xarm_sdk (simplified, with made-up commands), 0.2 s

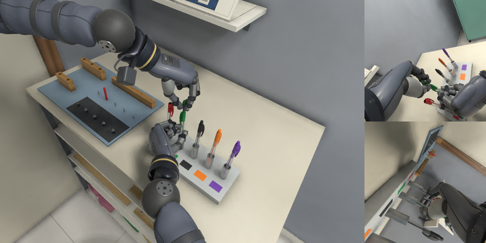R 540 32 101, 98 -3 -18, 3 100 0, 7, tips 15 36 125, 23 57 125, 6 58 126, -10 41 61, -22 40 55. L 544 35 197, 16 -10 -98, -69 70 -18, 0, tips 15 -39 124, 24 -53 125, 6 -53 125, -10 -40 65, -22 -39 58. Base. Camera 214 -182 553, 58 38 -72, 61 -79 8
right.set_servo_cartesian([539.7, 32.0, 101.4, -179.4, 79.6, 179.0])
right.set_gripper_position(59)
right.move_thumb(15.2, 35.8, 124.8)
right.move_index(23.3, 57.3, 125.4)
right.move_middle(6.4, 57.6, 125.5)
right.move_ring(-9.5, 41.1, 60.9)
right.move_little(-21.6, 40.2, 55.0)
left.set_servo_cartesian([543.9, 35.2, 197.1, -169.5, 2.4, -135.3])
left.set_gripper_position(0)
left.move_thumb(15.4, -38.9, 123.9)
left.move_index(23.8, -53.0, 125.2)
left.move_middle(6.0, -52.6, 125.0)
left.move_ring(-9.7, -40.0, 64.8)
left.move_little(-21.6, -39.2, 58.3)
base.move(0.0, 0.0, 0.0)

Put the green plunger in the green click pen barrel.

right.set_servo_cartesian([539.6, 32.1, 101.4, -179.5, 79.6, 179.0])
right.set_gripper_position(0)
right.move_thumb(15.1, 41.4, 123.1)
right.move_index(23.4, 55.7, 124.8)
right.move_middle(6.1, 55.5, 124.5)
right.move_ring(-9.5, 41.2, 60.8)
right.move_little(-21.4, 40.2, 54.9)
left.set_servo_cartesian([544.0, 35.3, 195.8, -169.5, 2.4, -135.3])
left.move_thumb(15.5, -39.8, 123.6)
left.move_index(23.5, -52.2, 124.9)
left.move_middle(6.0, -52.7, 125.6)
left.move_ring(-9.8, -40.1, 65.5)
left.move_little(-21.6, -39.2, 58.9)
base.move(0.1, 0.0, 0.0)
